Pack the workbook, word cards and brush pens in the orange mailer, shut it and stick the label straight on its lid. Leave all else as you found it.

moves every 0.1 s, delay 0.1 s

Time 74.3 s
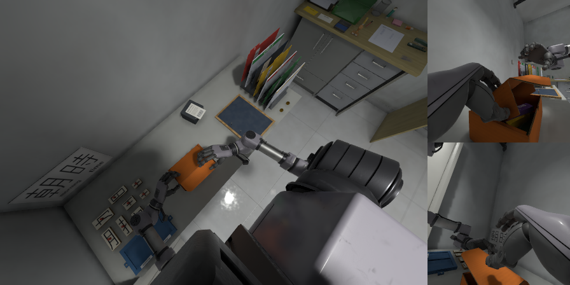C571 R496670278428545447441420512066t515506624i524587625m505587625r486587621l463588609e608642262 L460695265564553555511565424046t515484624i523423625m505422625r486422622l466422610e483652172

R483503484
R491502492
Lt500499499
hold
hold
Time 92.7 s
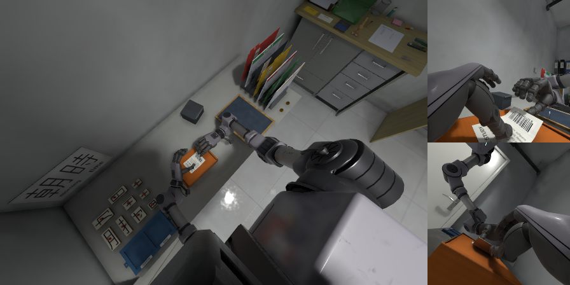C571 R491696301436547440467412467028t515525624i522568625m505569625r487568622l467569610e567646291 L472693294553537577545564438089t510511620i525407625m505407625r485407622l462408608e499651190

Lt504490504
hold
R500500498500500499500t500501500i500499500m500498500r500498500l501498500
R498502493502500497500t500504500i500495500m500495500r500495500l501494500 L502501499500498500500
R495503486505501494500m500495500r500495500 L505502498499496501500
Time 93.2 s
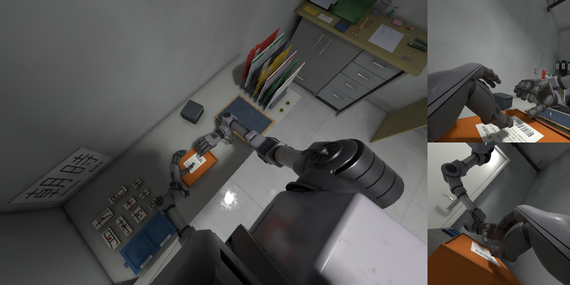C571 R491696300436548440466412467026t515526624i522567625m505567625r487567622l467568610e567646291 L472693294552536577546564438079t515501625i525407625m505407625r485407622l462408608e499651188

R490503475506501493500t500504500i500496500m500496500 L508502494
R487503469506500493500m500499500 L509503491
R487509476504500496500t501510498i500495499m500497499 L505507493
R491515487t500501500i500499500m500499500 L502512497
R497514497t500503499i500497499m500498499 L499510500
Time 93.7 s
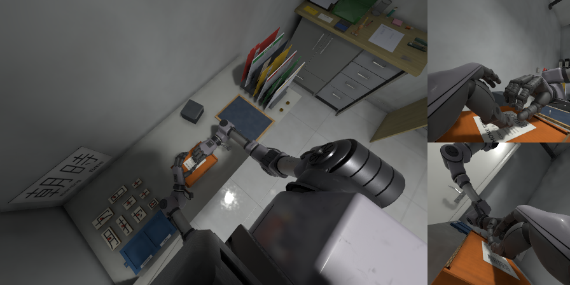C571 R486700289441559445457419460011t516535623i522561625m505562625r488563622l468564610e570650279 L475695291550538578547564439078t515500625i525407625m505407625r485407622l462408608e503651186

R501507502t499496501i500502500m500501500 L497506498
R509503508 L494503493
R514501513t499495502i500502501m500501501 L489502489t498501499
R517501516t499493502 L485501485t497503499
R515499515t499492502 L484499485
